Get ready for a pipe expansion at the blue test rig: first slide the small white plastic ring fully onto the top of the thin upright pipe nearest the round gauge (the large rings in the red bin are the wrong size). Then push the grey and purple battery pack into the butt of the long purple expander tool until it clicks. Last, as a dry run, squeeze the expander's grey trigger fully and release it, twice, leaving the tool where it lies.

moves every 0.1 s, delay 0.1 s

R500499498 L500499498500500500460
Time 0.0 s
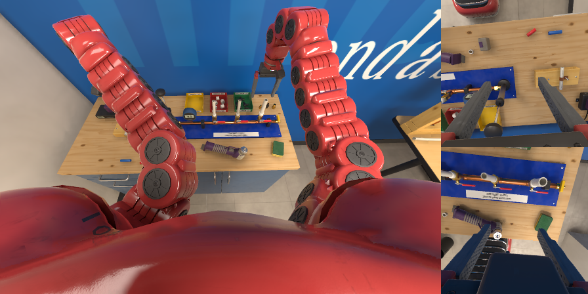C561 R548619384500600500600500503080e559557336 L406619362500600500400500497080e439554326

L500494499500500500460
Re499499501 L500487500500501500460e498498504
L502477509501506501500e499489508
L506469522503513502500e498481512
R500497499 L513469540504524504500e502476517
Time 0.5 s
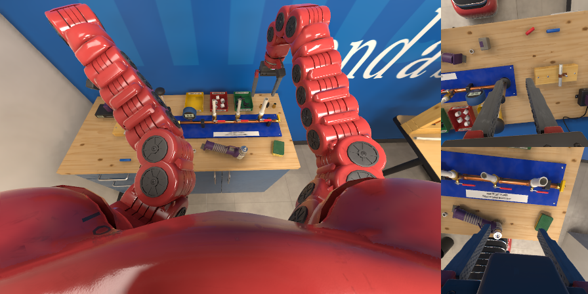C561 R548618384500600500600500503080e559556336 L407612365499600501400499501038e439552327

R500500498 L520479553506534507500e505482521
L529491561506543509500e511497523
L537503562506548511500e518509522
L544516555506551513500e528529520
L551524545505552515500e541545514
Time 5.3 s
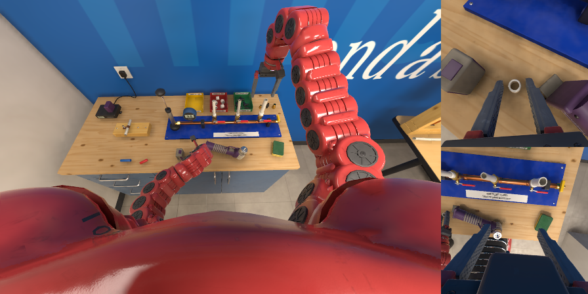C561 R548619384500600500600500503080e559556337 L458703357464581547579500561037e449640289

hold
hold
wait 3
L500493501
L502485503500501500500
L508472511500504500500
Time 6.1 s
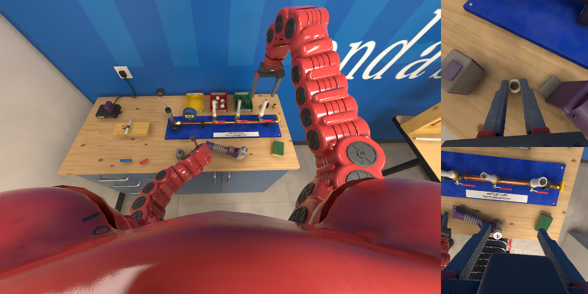C561 R548619384500600500600500503080e559556337 L459701357465581547579499561020e449640289

L514461518499506500500
L520451527499508500500e514480522
L525445533499510500500e518477525
L527444536500511500500
L528443538500512500500
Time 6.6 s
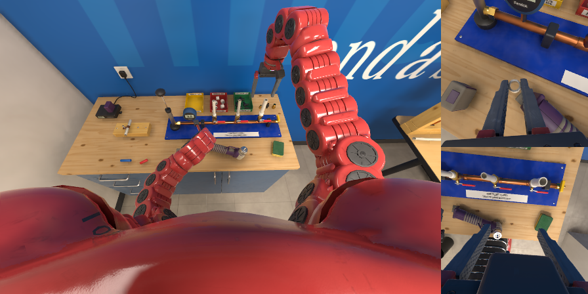C561 R548619384500600500600500503080e559556337 L467681368471582550586500551020e453632296

L530444538501512500500
L530444538501513500500
Re499500502 L532444538501513500500e534471527
L532446537501513500500
L531450533502512500500
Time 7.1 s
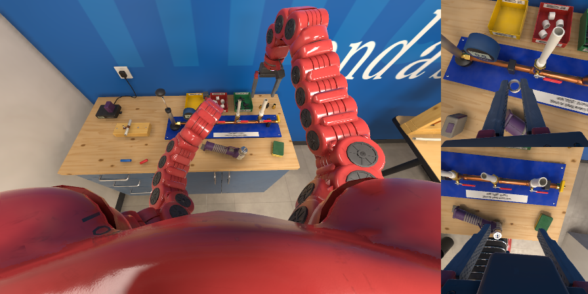C561 R548619384500600500600500503080e559556336 L481655387482582554595500532020e465616311

L526457529503510501500
L519468520503507501500
L512479513502504501500
L505489506501502500500
hold
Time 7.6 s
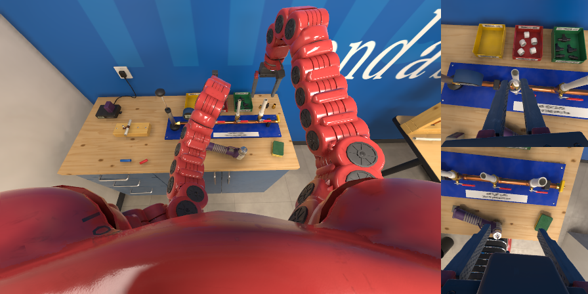C561 R548619384500600500600500503080e558557336 L491640399488581557598500520020e479604318

hold
hold
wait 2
L498499498
hold
hold
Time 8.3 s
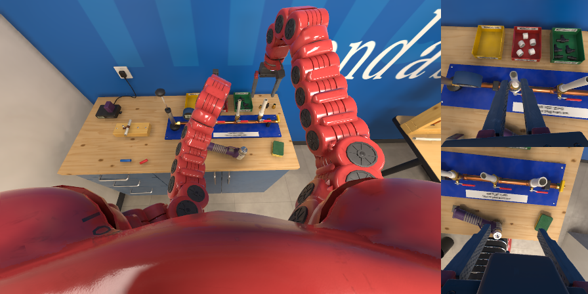C561 R548619384500600500600500503080e558557336 L491640399489581558598500519020e479603318

hold
L498499501503500501500
L498500503506500501500
L497502507512500502500
L496503510515500503500
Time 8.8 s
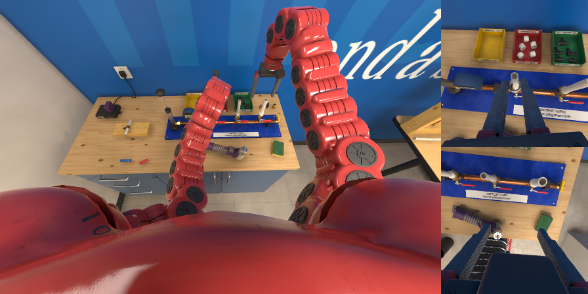C561 R548619384500600500600500503080e558557336 L491640400488578561598500519020e478605317

L496504511516500503500
L497504509513500502500
L499502506e498516497
L499502502
L499500501
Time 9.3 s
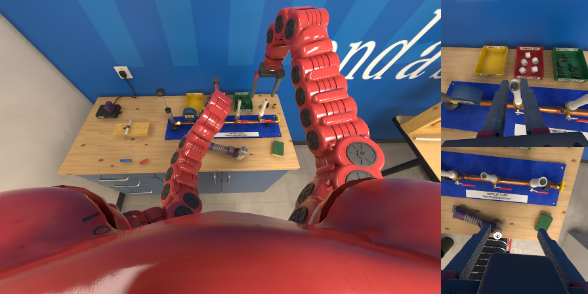C561 R548619384500600500600500503080e558557336 L490642404485565575598500520020e475614313

L499501501
L499501501496500499500
L498502501492500498500
L498502500488500498500
L498502499486500498500
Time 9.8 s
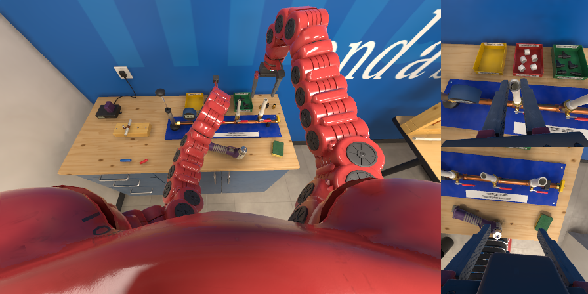C561 R548619384500600500600500503080e558557337 L490643405486570570598500519020e477613315

L498501499487500498500
L499501499490500498500
L499499498
L499498498
hold
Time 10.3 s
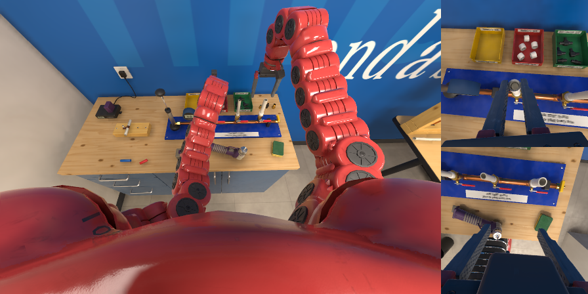C561 R548619384500600500600500503080e558557336 L490644405489581558598500519020e482605320

hold
L498500498
L498502498
L498504498
L498506498
L498505498
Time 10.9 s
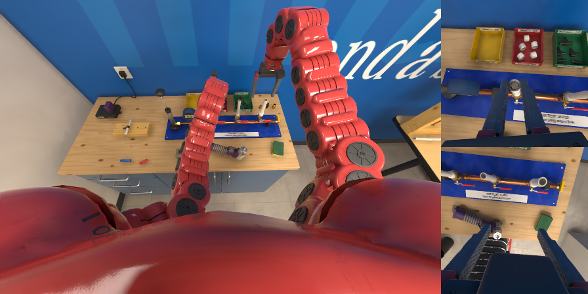C561 R548619384500600500600500503080e558557336 L490645405489580558598500519020e482606320

L498504498
hold
hold
L498501498499500500525
L499500498
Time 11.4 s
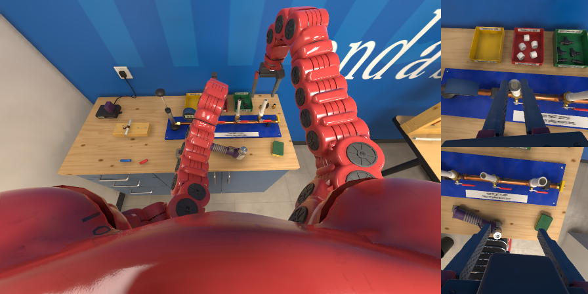C561 R548619384500600500600500503080e558557336 L490647405489580559598500519020e482607320

hold
L499496499
L499493499
L499488499500499500535
L497479500499498498500
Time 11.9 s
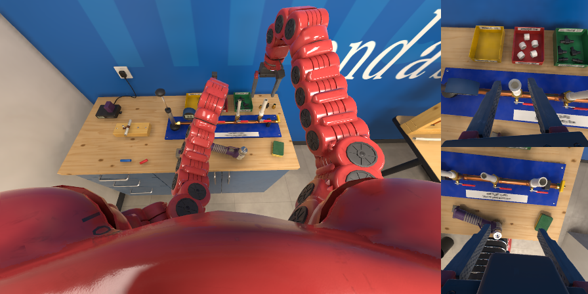C561 R548619384500600500600500503080e558557336 L490646405489581558598500519045e482606320

L492473503498494496500
L475479507493483488500
L459492508489472481500e494460528
L445506500486464477500
L439515489485462478500
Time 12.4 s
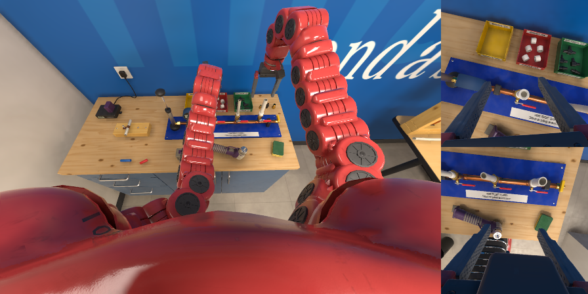C561 R548619384500600500600500503080e558557337 L482639408490586549592489538080e483593327

L441521472486463482500
L447523460487466485500
L454524451488470489500
L461525448489473491500
L474519458492481495500
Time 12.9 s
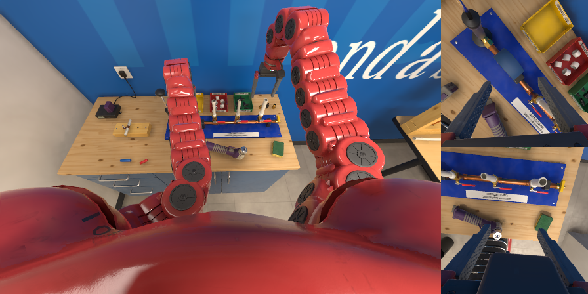C561 R548619384500600500600500503080e559557336 L456649395496597524550481585080e470584330

L483511473495488497500e487510492
L490507482497493499500e480524494
L492507484497495499500e471531493
L493509483497496499500e470529492
L494508483497496499500e471523493
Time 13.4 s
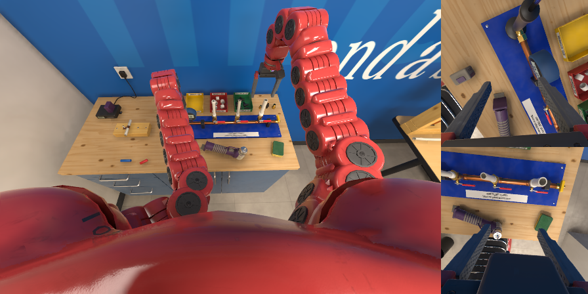C561 R548619384500600500600500503080e558557336 L447655382497599516529486595080e461592323

L494508482497495498500e473518494
L493509480497495498500e471517491
L490516469496491498500e460523485
L486524455494488497500e450526476
L485534444493486497500e447531469
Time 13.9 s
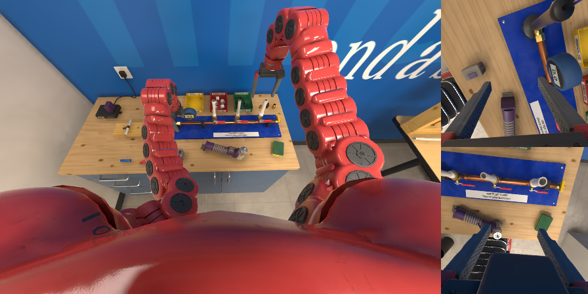C561 R548619384500600500600500503080e558557336 L444660374497599511520490597080e446601317

L486539441493486497500e454531467
L491542449494488497500
L496542461495491497500
Re500498502 L499534476e493531487
L500524487498498499500e499525494
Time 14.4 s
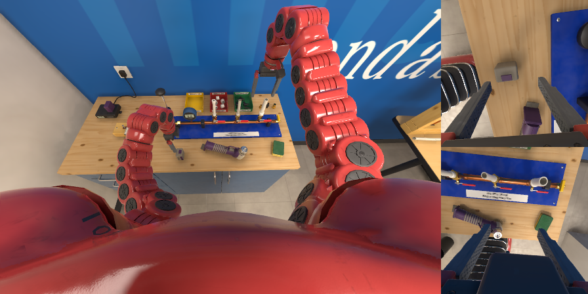C561 R548618384500600500600500503080e559556337 L439677351499600502499498600080e427614302

L501511496
L500505497
L500500499
hold
hold
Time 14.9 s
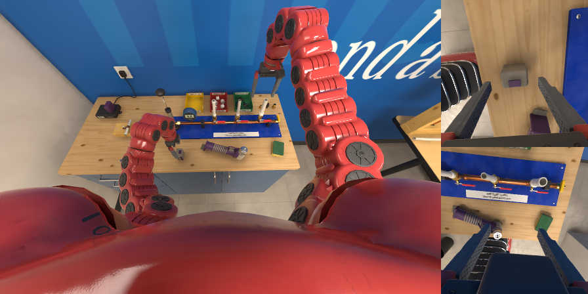C561 R548619384500600500600500503080e559557337 L439684348500600500497500600080e427621300

hold
hold
L501499499
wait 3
L500504499
L500510499
L501521498
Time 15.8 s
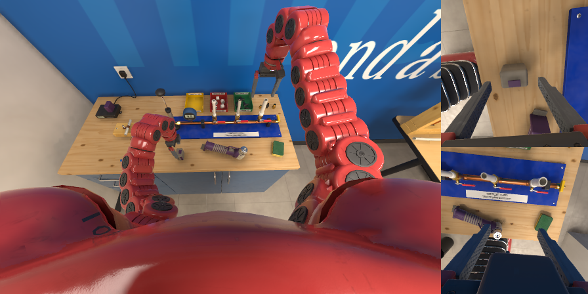C561 R548619384500600500600500503080e559557337 L439686348500600500497500600080e427621300

L501529499
L501532499
L501530499
L500523498
L500514499501500500500
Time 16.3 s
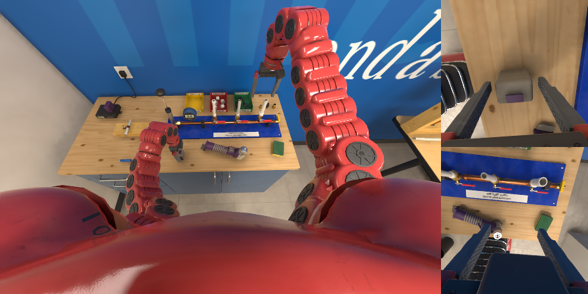C561 R548619384500600500600500503080e559557337 L440699348500600499497501600080e430628300

hold
L500501499
hold
L500499499501500500460
L500499499500500500460
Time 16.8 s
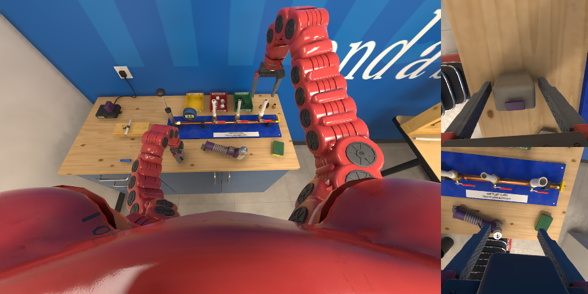C561 R548619384500600500600500503080e559557337 L440702348500600500497500600080e431630299

L500499499500500500460
L500498500500500500460
L500499499500500500460
L500499499500500500490
L500499499500500500490
L500499499500500500490
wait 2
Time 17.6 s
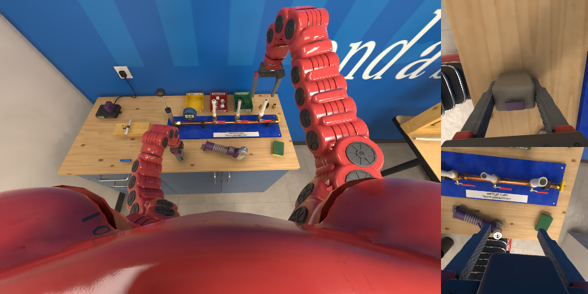C561 R548619384500600500600500503080e559557337 L440702348500600500497500600054e431630299

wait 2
L501493501
L503487504501501501500
L509480515501504503500
L516476526501508505500
L530478537502512509500
L541483541503515511500
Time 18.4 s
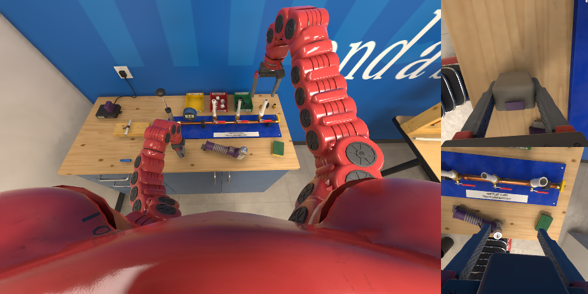C561 R548619384500600500600500503080e559557337 L443696353497600501502500600054e435627304

L547490533502516513500
L545494521502515512500
L535497509502511510500
L523498502501508507500
L510498499
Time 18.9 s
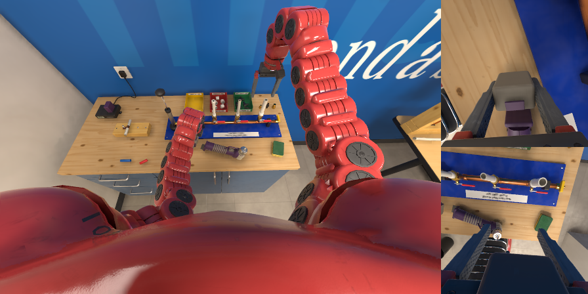C561 R548619384500600500600500503080e558557336 L461693366480598505525500597054e462624314

hold
hold
hold
hold
hold
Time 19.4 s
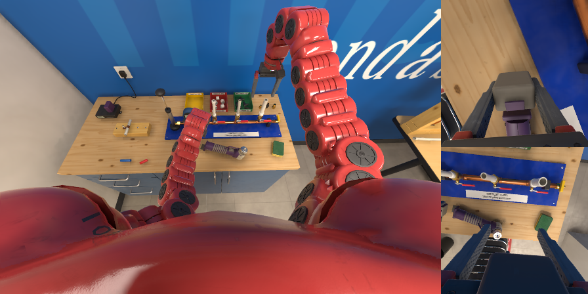C561 R548619384500600500600500503080e559557336 L464693367478597506528500596054e466624314

hold
L499498499
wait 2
L500500498
L502502498
L504507497
L507510496
L508511496
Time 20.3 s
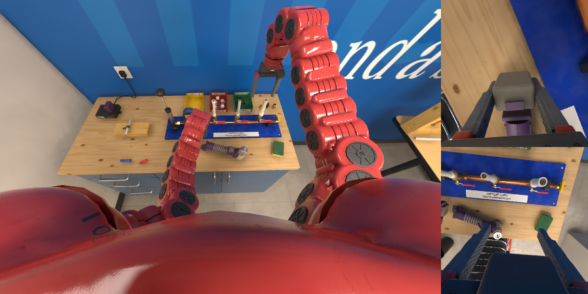C561 R548619384500600500600500503080e559557336 L465694367478597506528500596054e467625314

L509509496
L509506496
L508503496
L507501497
L506500497
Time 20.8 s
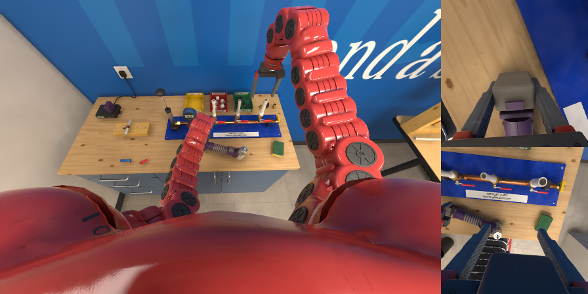C561 R548619384500600500600500503080e558557336 L469699365478597506528501596054e470628313

L505499498
L504499498
hold
hold
hold
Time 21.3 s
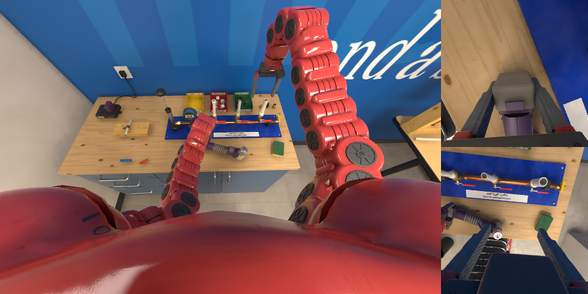C561 R548619384500600500600500503080e559557336 L471699365478597506528500596054e471628313

hold
hold
L500498499
L499498499
L498498499
L497497499
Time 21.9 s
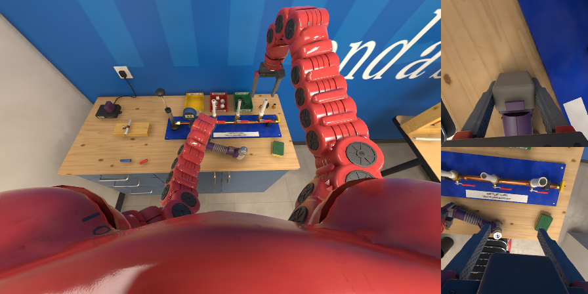C561 R548619384500600500600500503080e558557336 L471699365478597506528500596054e471628313

hold
hold
L498498499500500500518
hold
L499498499
L501498499
